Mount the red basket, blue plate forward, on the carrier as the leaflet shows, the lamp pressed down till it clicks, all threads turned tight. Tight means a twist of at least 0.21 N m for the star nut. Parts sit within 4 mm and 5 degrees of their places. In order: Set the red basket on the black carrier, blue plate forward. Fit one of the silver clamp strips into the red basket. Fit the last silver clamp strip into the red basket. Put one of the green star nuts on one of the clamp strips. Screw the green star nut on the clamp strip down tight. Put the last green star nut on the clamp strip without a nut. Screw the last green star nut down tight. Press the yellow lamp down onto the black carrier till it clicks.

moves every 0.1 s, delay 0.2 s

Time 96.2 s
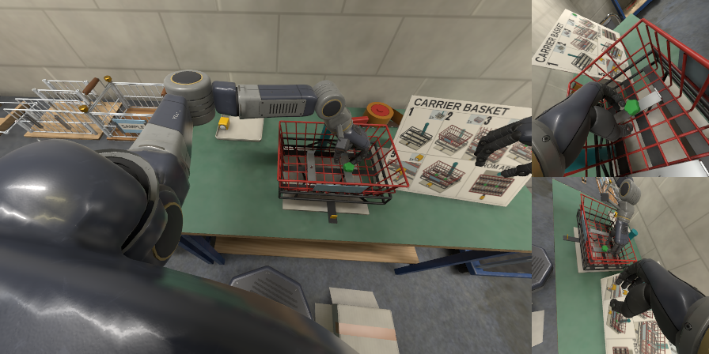C558 R622586313500600500426500567030t515524624i521570625m504569625r487570622l473572609e628570232 L562627346500600500400500498036t516478625i523424626m507429625r490459566l479461559e457569344 E528558

L532501472i501516499m501507499e540501499
L525498521t501500500i500504499m500505499e526504498
L508500550i500499500m500501500e509508498
L499501544i500498500e501507499
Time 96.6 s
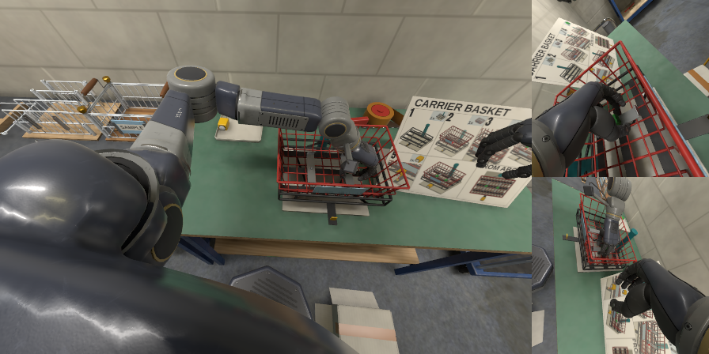C558 R622586312500600500426500567030t515524624i521570625m504569625r487570622l473572609e628570232 L571627335499600500400499499033t514477624i524430625m506429626r490459566l479461559e468568345 E528558

Lt484496500
Lt485485499
Lt495495499
L499498497t499499500
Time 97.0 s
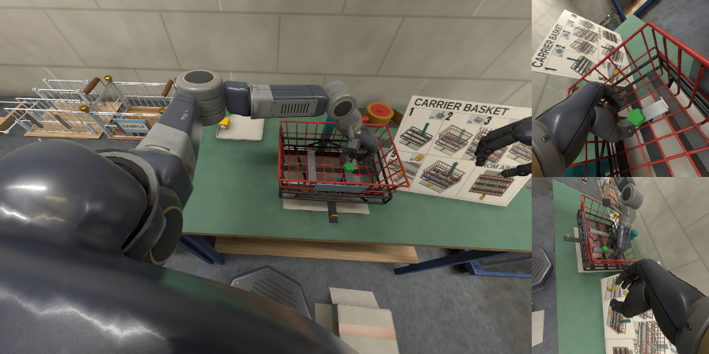C558 R622586313500600500426500567030t515524624i521570625m504569625r487570622l473572609e629570232 L572627348499600500400499499035t517480624i524429625m506429626r490459566l479461559e469569344 E528558

hold
L486498499
L467499500
L464500485e468498501
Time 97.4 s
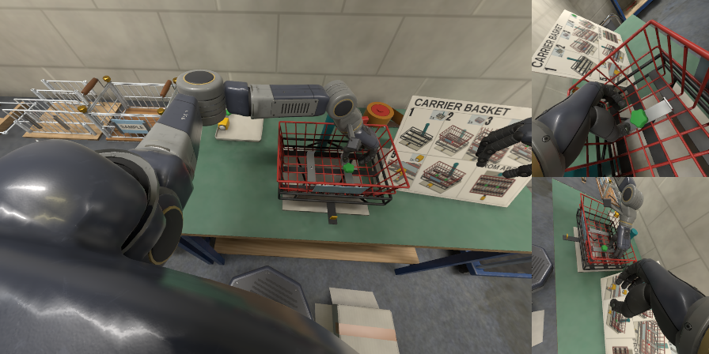C558 R622586313500600500426500567030t515524624i521570625m504569625r487570622l473572609e628570232 L571627347499600500400499499033t514477624i524429625m506429626r490459566l479461559e466569345 E528558

L481500457e483493501
L506501448e511494501
L529501461i503518499e535498500
L531500498m502510497
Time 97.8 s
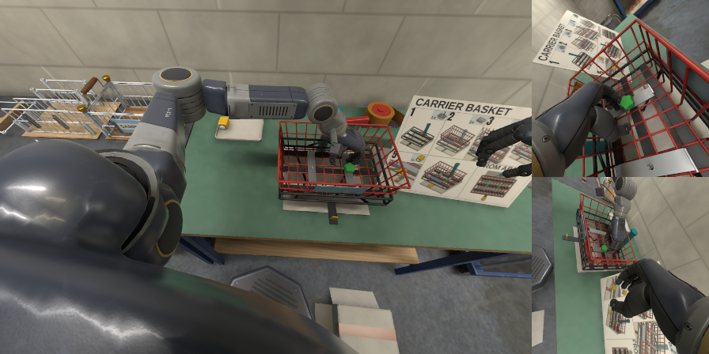C558 R622586312500600499426500567030t515524624i521570625m504569625r487570622l473572609e628570230 L562626338501600501400501497044t515477624i523416626m504421627r490459566l479461559e460566343 E528558

L517498540i500501500m500502499
L491501549
L466501535t490497500e470503501
L465500500t486491499e467497501
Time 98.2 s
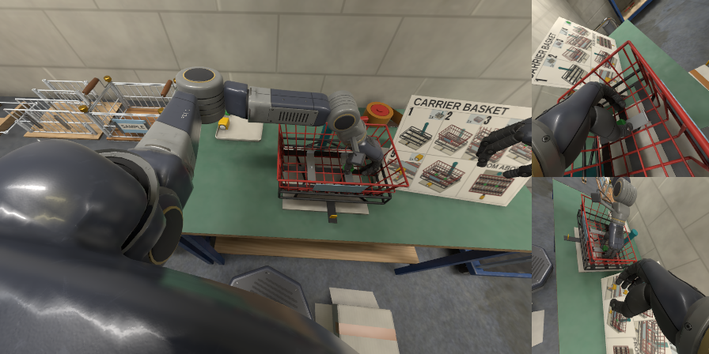C558 R622585313500600500426499567030t515524624i521570625m504569625r487570622l473572609e628570234 L571626342499600499400499500039t530484624i524430625m506429625r490459566l479461559e466569346 E528558

L482500457t497497499e485496500
L507499445t499499500e510495501
L530500455i504514499e536499500
L530500494i501510499e536505498
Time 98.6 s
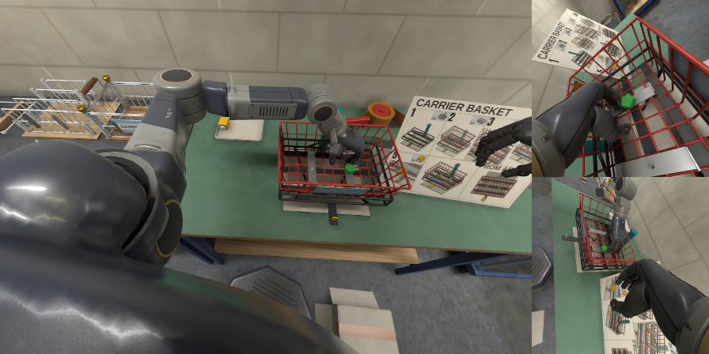C558 R622587312500600499426500567030t515524624i521570625m504569625r487570622l473572609e628570230 L562627339501600501400501497042t514477624i521415626m504424626r490459566l479461559e460568343 E528558

L517498540t501500500i500502500e517506498
L492501549e492508499
L466501535i500498500e470504501
L465500501t486491499i500499500
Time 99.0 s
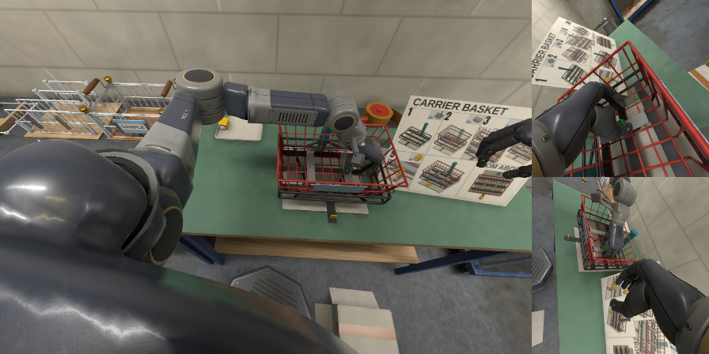C558 R622586313500600501426499567030t515524624i521570625m504569625r487570622l473572609e628570234 L571627342499600499400499500039t531484625i524430625m506429625r490459566l479461559e466569346 E528558

L482500457
L502499448t499499500
L515500463i504514499
L514500485i501516498e520501500
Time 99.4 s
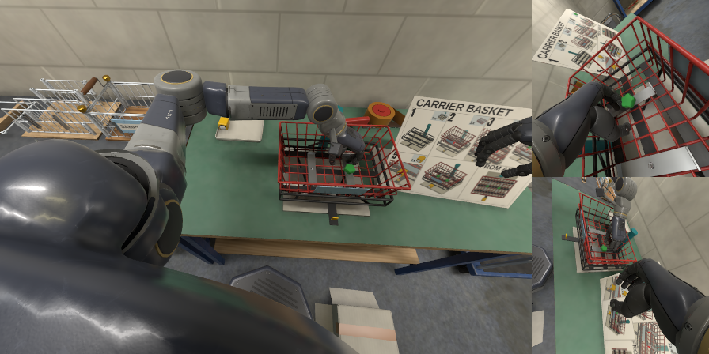C558 R622586312500600499426500567030t515524624i521570625m504569625r487570622l473572609e628570230 L562627339501600501400501497042t515477624i520414626m504426626r490459566l479461559e458568342 E528558

L506498510i501504499m502506499e509500500
L500500516499492500500i501499500m501501500e500507499
L499502510499477500500e501521496
L499502503500466500500i500498501e505520496
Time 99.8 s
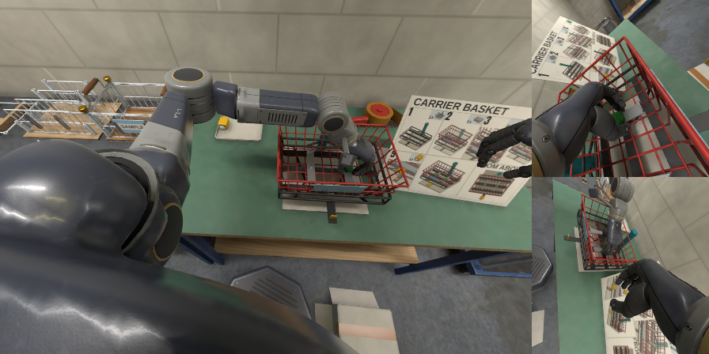C558 R622585313500600500426500567030t515524624i521570625m504569625r487570622l473572609e628570233 L566626339499600500400499497032t515477624i524431625m506429625r490459566l479461559e463569346 E528558

L500499498501460500500
L500497497501463499500
L500498498501479499500m499501500
L499499499501494500500
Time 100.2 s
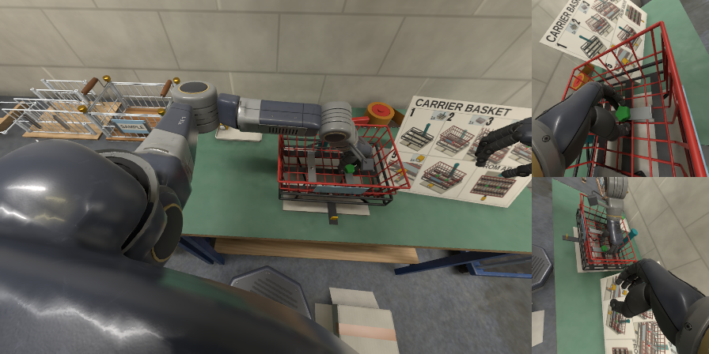C558 R622586313500600500426500567030t515524624i521570625m504569625r487570622l473572609e628570232 L566627340499600499415499448033t515477624i524428626m507428625r490459566l479461559e467575343 E528558

hold
hold
hold
hold
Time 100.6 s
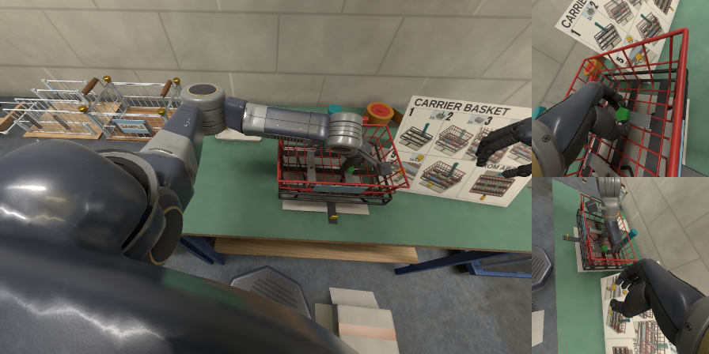C558 R622586313500600500426500567030t515524624i521570625m504569625r487570622l473572609e628570232 L566627340500600500421500438033t515477624i524428626m506429625r490459566l479461559e468575343 E528558

L499500498
hold
hold
L499499500500514500500t500499500i500503500m500502500
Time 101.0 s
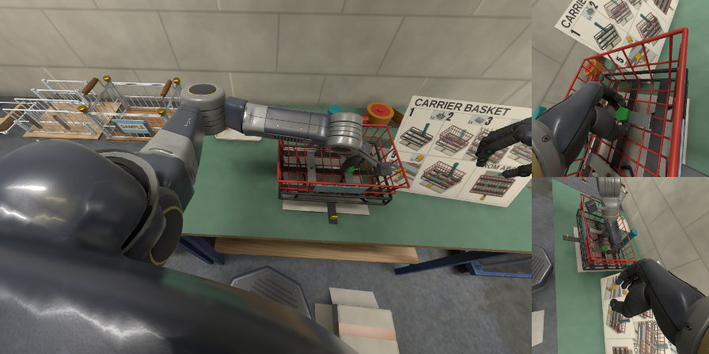C558 R622586313500600500426500567030t515524624i521570625m504569625r487570622l473572609e628570232 L566627340499600500421500439033t515477624i524428626m506429625r490459566l479461559e468575343 E528558

L499499499500527500500t500490500i500511500m500510500e485496502
L498498500500519499500t500488500i500513500m500512500
L498499500500506499500t500488500i500509500m500501500
Lt501492498i498505498m500505497r500500499
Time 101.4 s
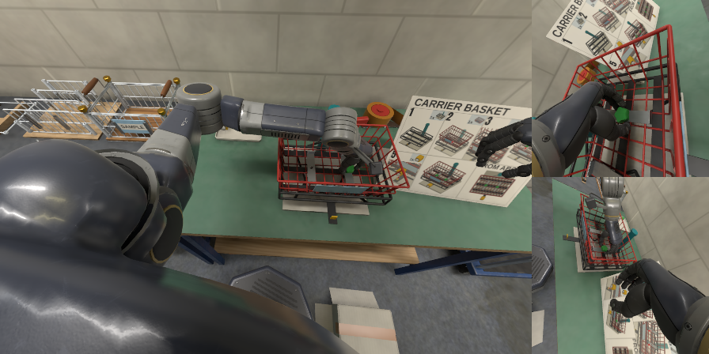C558 R622586313500600500426500567030t515524624i521570625m504569625r487570622l473572609e628570232 L566627340499600500409500459025t515473625i524434626m506432626r490459566l479461559e464574344 E528558

Lt502476491i497512495m500512494r500500497l500500498
Lt504463482i496520491m499520490
L499500500500503500500t505461481i496522491m499522490r500500497l500500497
L499499499500514500500t505460481i496523491m500523490r500500497
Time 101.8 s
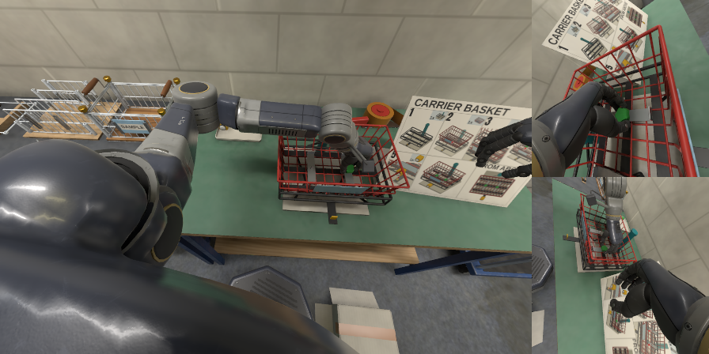C558 R622586313500600500426500567030t515524624i521570625m504569625r487570622l473572609e628570232 L566627340500600500408500461022t515471625i524435626m506432626r490459565l479460558e464575344 E528558

L498499500500525500500l501499498
L499499499499531500500i497524491r500500497l501499498
L498499498499532500500t500460480l500499498
L498499498500532500500t498460480m498521491r499500497l500500498
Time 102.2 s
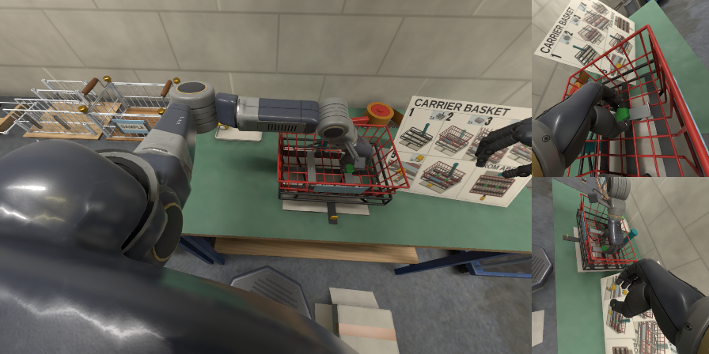C558 R622586313500600500426500567030t515524624i521570625m504569625r487570622l473572609e628570232 L566627340499600500401499486021t520471625i523435626m507434625r491459561l479460555e462575343 E528558

L498500497500533500500e513508497
L497499497499533500500t493460480m499519491r500499497l500499498
L498499499500533500500
L498499500500533500500t491462481i497520492m500520490r500499498l500499498e528498497
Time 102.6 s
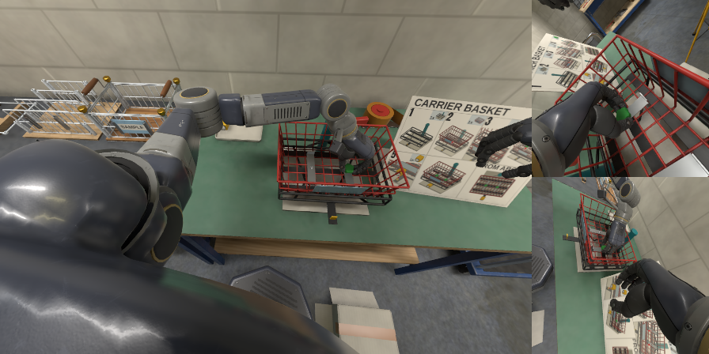C558 R622586313500600500426500567030t515524624i521570625m504569625r487570622l473572609e628570232 L566628340499600500406499534017t524469624i524437625m505436625r490459559l479460553e467578342 E528558

L498499500500533500500
L500499503500532499500t490464481i497515493r499499499
L501498504500530499500t489466482i497511495m500522489
L502498503501518500500t497468483i497514494m501520490r500498499
